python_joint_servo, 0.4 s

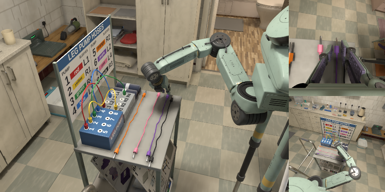R joints 72 113 -94 114 93 -110 -53, 598 -250 53, -25 -56 -79, -97 8 24, 22. Torso joints 597. Camera 479 859 858, 17 -78 -60, -98 -20 -1
arm.servo_j([1.263, 1.981, -1.647, 1.982, 1.615, -1.924, -0.921])
arm.gripper.move(0.022)
torso.move(0.597)

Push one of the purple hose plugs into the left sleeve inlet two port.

arm.servo_j([1.264, 1.961, -1.665, 1.996, 1.595, -1.913, -0.905])
